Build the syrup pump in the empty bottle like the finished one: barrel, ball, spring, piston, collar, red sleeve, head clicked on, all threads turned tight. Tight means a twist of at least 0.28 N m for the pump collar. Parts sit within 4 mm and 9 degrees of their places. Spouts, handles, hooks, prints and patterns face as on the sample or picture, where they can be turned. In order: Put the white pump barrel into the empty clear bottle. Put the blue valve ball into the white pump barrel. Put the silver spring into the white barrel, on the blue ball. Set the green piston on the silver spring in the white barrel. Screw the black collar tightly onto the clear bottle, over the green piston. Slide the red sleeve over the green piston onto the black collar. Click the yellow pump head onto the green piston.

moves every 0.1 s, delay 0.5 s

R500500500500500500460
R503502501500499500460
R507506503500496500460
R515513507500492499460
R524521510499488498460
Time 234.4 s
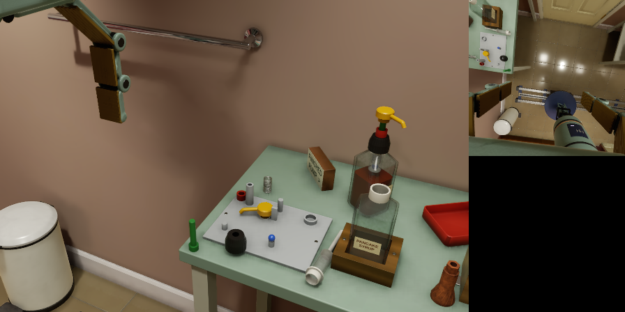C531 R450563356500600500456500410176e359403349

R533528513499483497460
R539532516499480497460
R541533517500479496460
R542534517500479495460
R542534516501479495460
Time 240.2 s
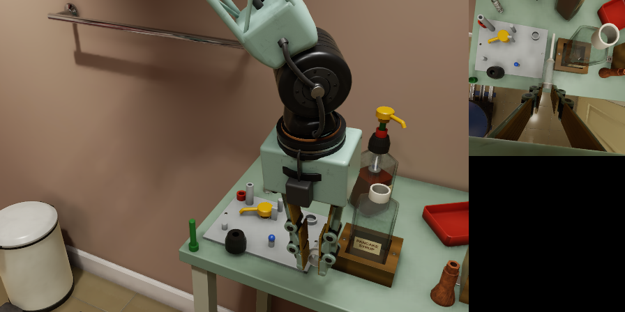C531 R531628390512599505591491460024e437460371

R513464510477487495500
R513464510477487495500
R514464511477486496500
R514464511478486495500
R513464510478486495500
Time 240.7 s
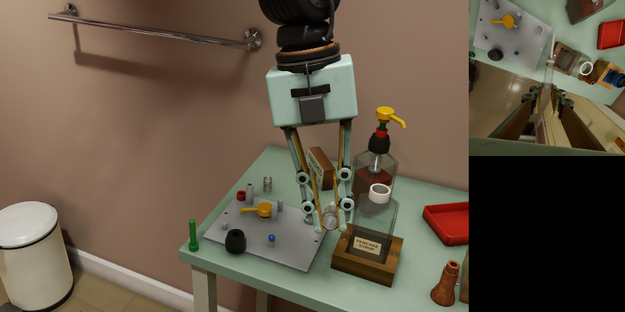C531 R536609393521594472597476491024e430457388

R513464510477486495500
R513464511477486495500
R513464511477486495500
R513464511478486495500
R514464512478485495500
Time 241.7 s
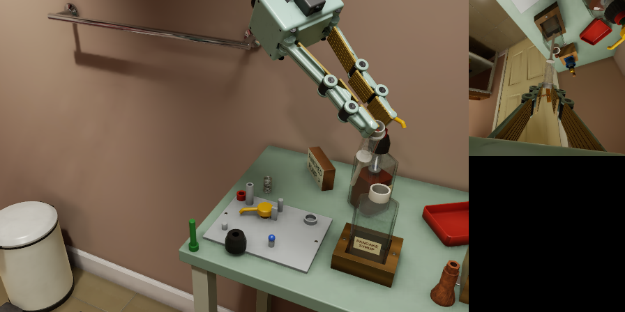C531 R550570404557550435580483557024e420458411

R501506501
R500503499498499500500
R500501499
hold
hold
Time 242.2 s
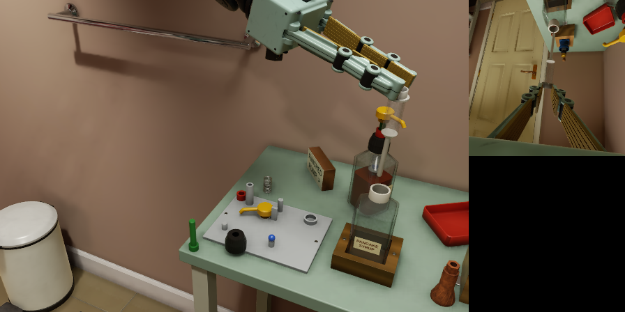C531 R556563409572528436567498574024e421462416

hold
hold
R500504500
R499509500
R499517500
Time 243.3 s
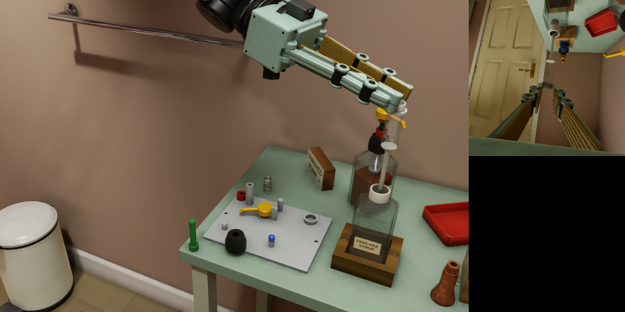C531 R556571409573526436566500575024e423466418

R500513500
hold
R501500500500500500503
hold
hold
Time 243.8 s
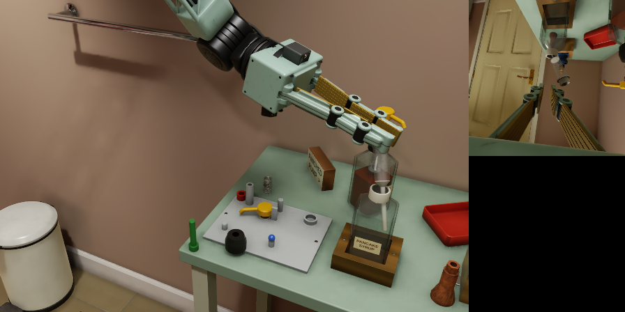C531 R556588409573525437565500576018e429477421

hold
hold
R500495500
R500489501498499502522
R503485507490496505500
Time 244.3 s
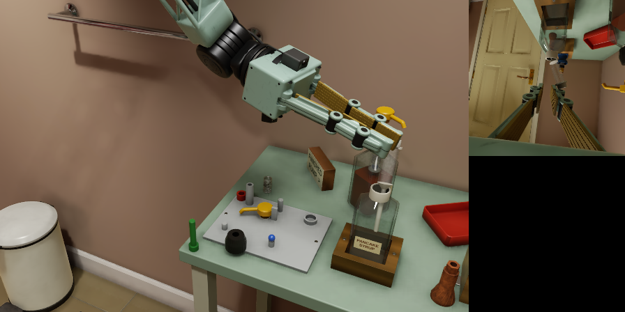C531 R556588409574523437565499576021e429478422

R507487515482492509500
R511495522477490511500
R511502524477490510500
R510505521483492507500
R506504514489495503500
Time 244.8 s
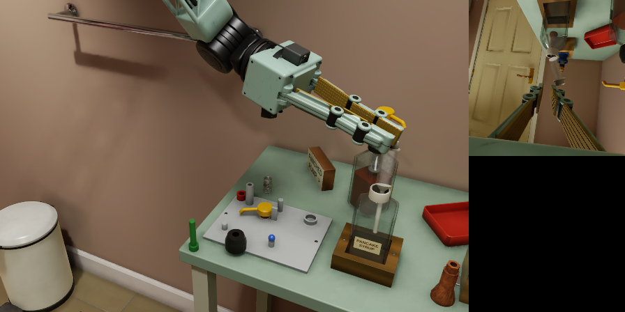C531 R556584410575523437563506577023e428476421

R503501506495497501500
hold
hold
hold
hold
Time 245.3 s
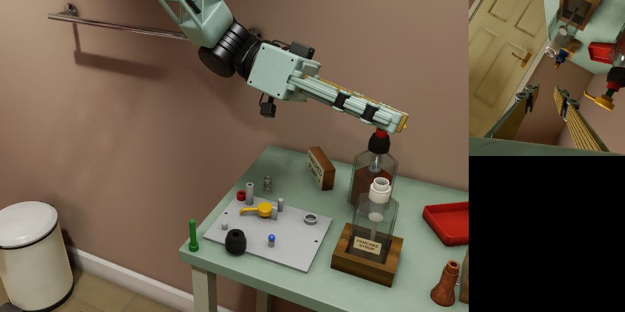C531 R561583420580515442549541577043e429482426

hold
hold
hold
hold
hold
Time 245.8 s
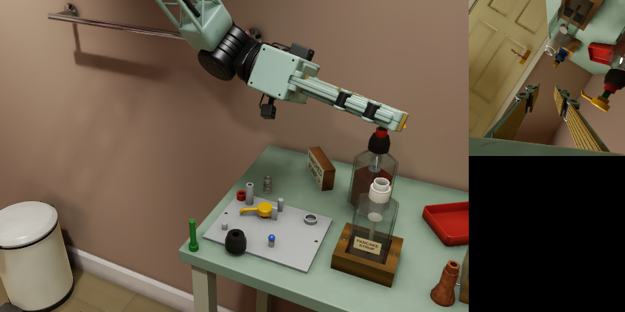C531 R562584421581514443548542577043e429483426

hold
hold
hold
hold
hold
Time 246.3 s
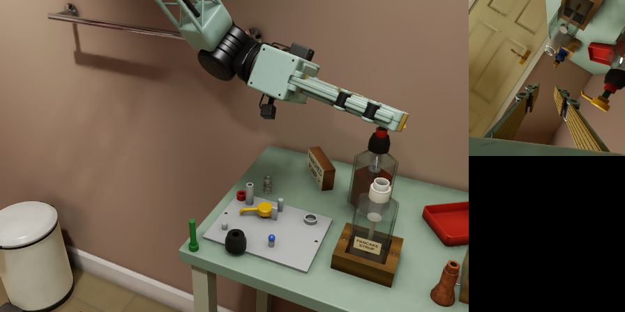C531 R562584421581514443548542577043e429483426

hold
R496503499503502501487
R492508498507505503500
R486514498512508505500
R482519498516510507500
R479520497518512508500
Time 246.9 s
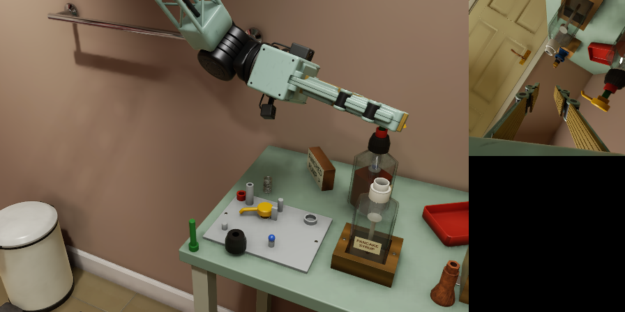C531 R562584421581514443548542577043e429483426

R479521496519513509500
R479523497519513509500
R479522497520513509500
R478522497520513509500
R478521496520513510500
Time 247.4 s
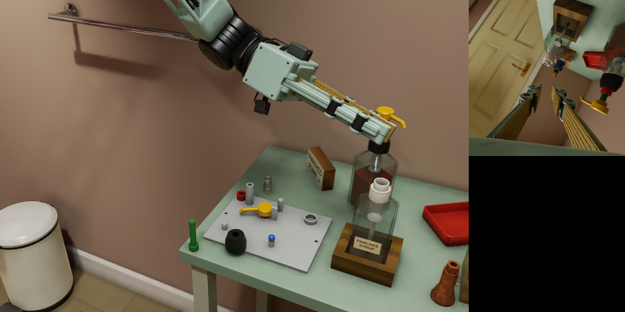C531 R555591420572531437555531578030e427479426

R478522497520512510500
R479522497520512509500
R479522497520513509500
R478522497520513510500
R478522496520512510500
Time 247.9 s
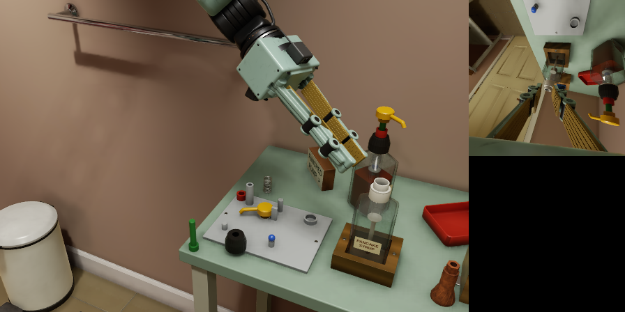C531 R543602418551561439569514571030e426472420

R479521497521512509500
R479521497521513509500
R478521497521513510500
R478522496520512510500
R480521496520512509500
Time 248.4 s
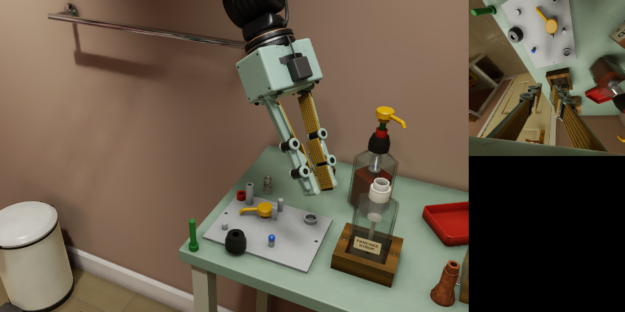C531 R532614417528585455583502556030e428467409

R484517497517510507500
R488512498513507506500
R492507499508504504500
R496504498505502503500
R497502499503501502500
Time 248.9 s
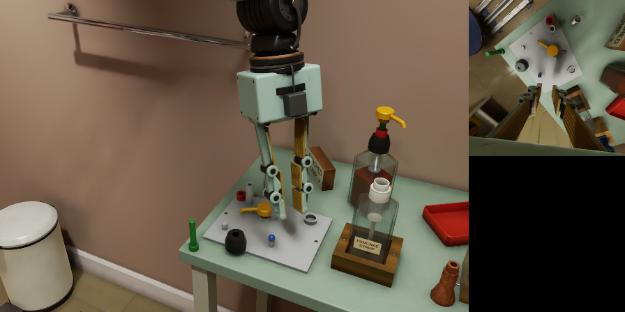C531 R520626415508598483593499536030e433464395

hold
R499501500
hold
hold
hold
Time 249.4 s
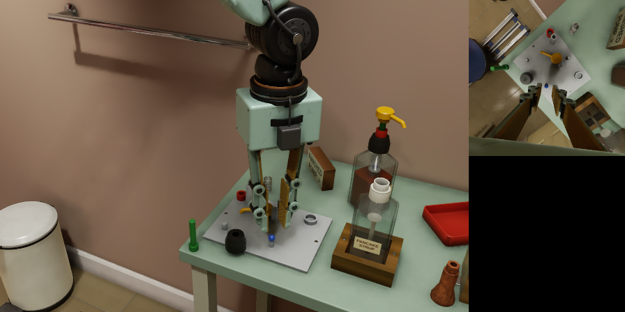C531 R515631415500600499596500527030e435464388

hold
R500504500
R500509501
R501515501
R500517500
R500515500501501500500
R500510500
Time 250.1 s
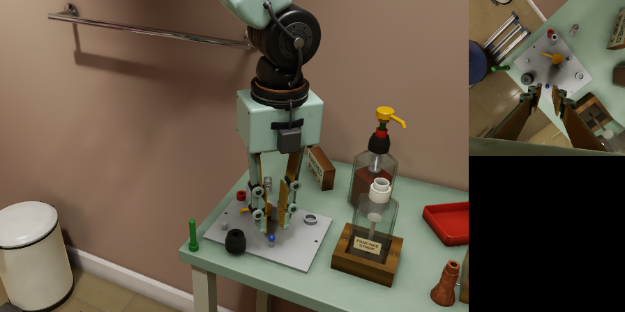C531 R515632414500600500596500527030e436464388

R500505500
hold
hold
hold
R500500500500500500480
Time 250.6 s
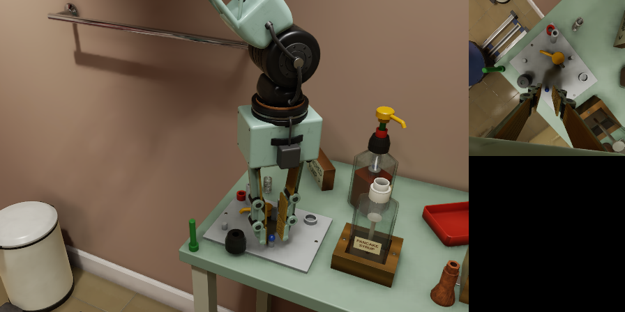C531 R515639415499600500597501526030e439469389

hold
hold
hold
hold
R500500500500500500496
hold
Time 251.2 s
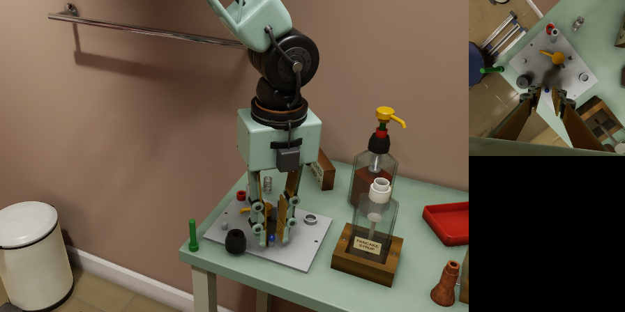C531 R515639415499600501597500526024e439469389

hold
hold
hold
R500494500
R501486500
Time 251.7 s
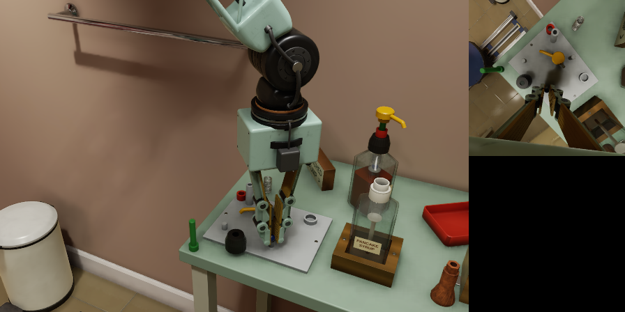C531 R515639415499600501597500526012e439469389

R504473499500502500500
R510464498500504500500
R519458496499506501500
R528458494499507501500
R536461493500508501500
R540463492500508500500
R542466492500508499500
R542467492500508499500
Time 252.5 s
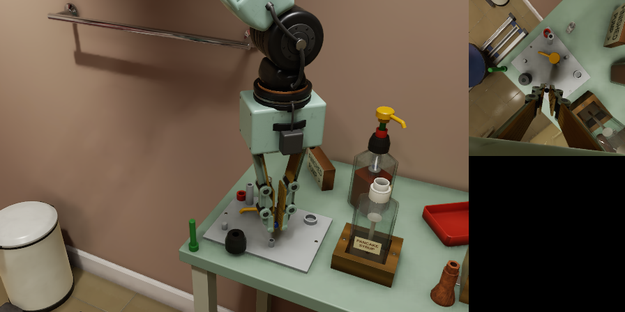C531 R518627414500600501598500522012e435462386

R543467492500508499500
R543470493500508499500
R538476493500507499500
R531485494500505498500
R521496496500503498500
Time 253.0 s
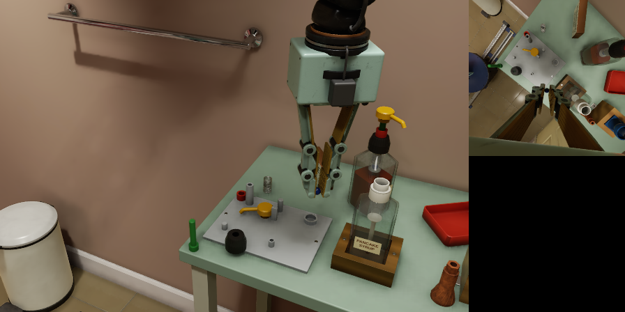C531 R538606410499600500600501507012e439466381

R512503498500502499500
R505506500
R502504500500501499500
hold
hold
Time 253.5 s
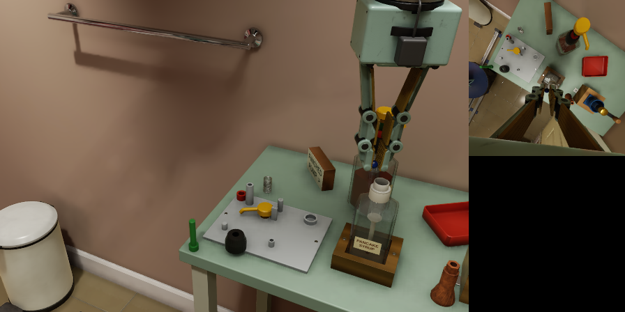C531 R557593407499600501600501495012e448478379

hold
hold
hold
R500503501
R499506502
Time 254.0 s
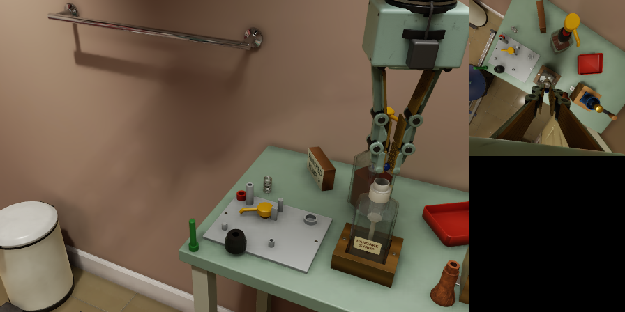C531 R559594406500600501600500494012e448479379

R499511502
R500513501
R501512500
R500508500
hold
R499501500
hold
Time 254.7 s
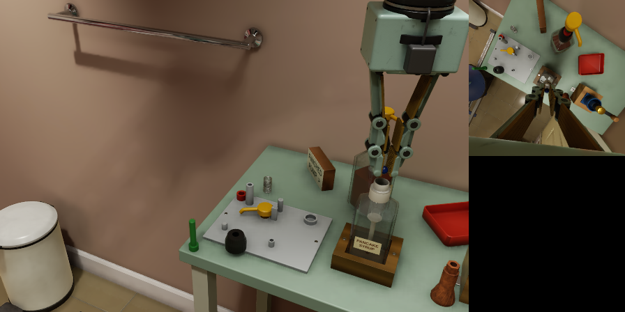C531 R559597407500600500600500494012e449481380

hold
R501500500500500500516
hold
hold
hold
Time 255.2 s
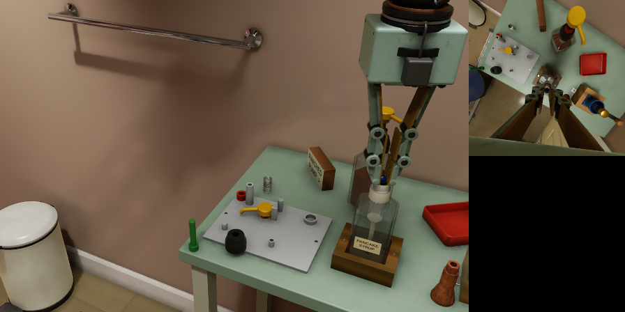C531 R559600407500600501600500494012e449481380

hold
hold
hold
R500494500
R498488502500501500506
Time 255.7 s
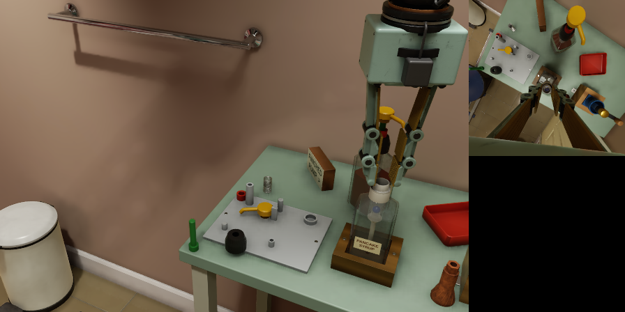C531 R559600407500600501600500494028e449482380

R492482509500503500500
R485483519500504500500
R478498529499505500500
R474516534499506500500
R472528538500506501500
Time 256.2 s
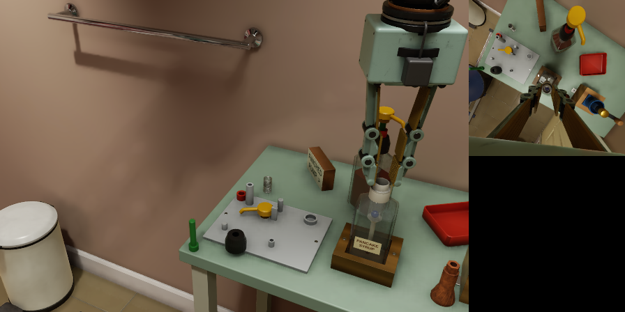C531 R559599407500600501600500493028e449480380

R471528537500505501500
R472528537500505500500
R471528537500506500500
R472527536501506501500
R472527536501505501500
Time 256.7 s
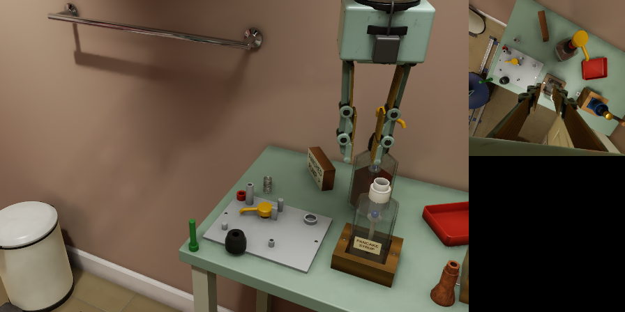C531 R549599420500600500599500484034e442473388

R472527536501506500500
R471527537501506500500
R473526535500505501500
R476524531500505501500
R482518524501504500500
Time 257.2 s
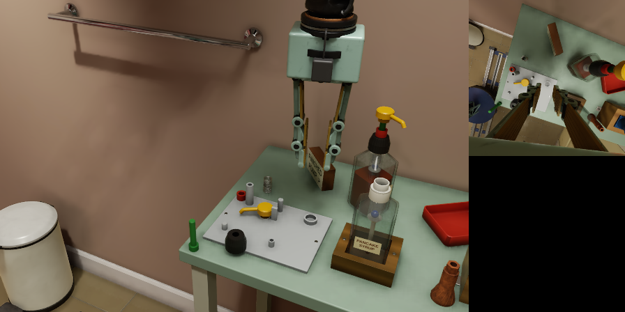C531 R533614440500600500597500474034e437474401

R488511516
R493506508501501501500
R496504505
hold
R499501502
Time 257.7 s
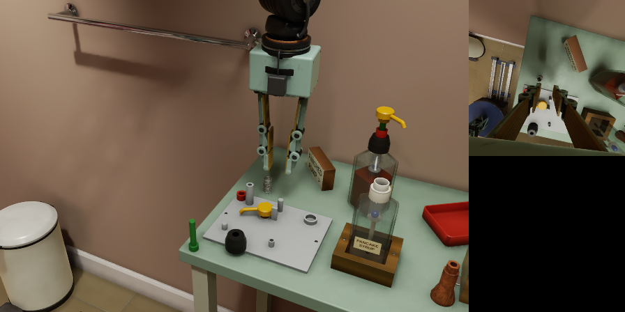C531 R519628458500600499593500464034e433477413

hold
hold
hold
hold
hold
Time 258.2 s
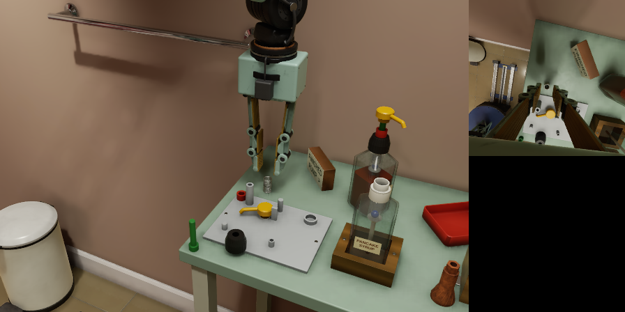C531 R516631462500600500593500463034e433478415

R500504499
R500509499
R500515500
R500517500500500499500
R500515500
R500509500
R500504500
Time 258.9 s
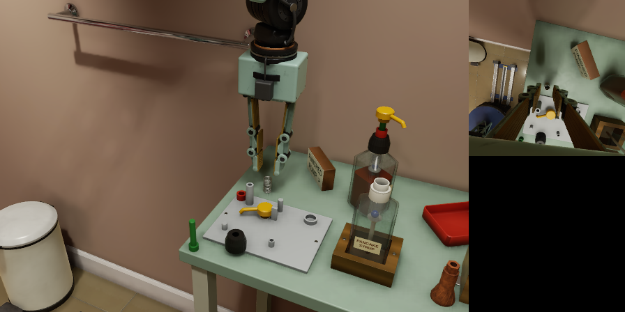C531 R516632462499600500593501463034e434479415

R500502500
hold
hold
R500500500500500500479
hold
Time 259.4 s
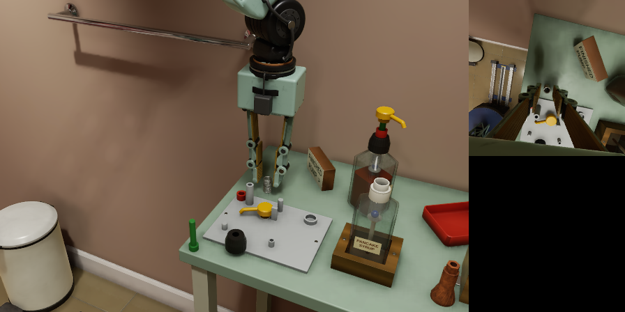C531 R516639462500600500593500463034e435482416

hold
hold
hold
hold
R500500500500500500494
hold
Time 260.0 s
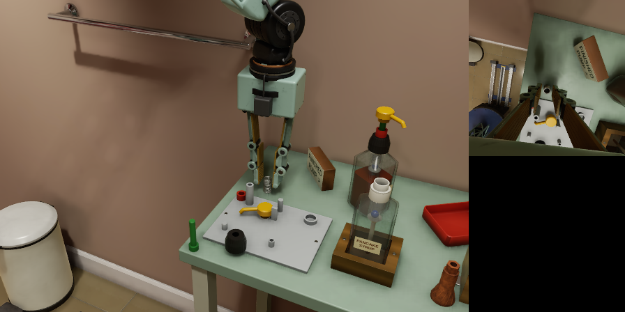C531 R516639462500600500593500463018e435482416

hold
R500494500
R501487499
R505476493
R511469486
R518467476
R524469468
R527471464
R527470464
